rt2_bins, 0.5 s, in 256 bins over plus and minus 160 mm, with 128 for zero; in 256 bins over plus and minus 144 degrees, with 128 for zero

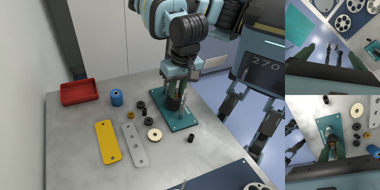R 443 -232 85, 0 0 -100, 87 -50 0, 23. L 483 130 216, 0 0 -100, 0 -100 0, 110. Base. Camera 837 -53 491, -55 -44 -71, -63 77 1

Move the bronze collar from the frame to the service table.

0 138 135 179 128 128 128 255 128 128 128 128 128 128 0 128 128 128
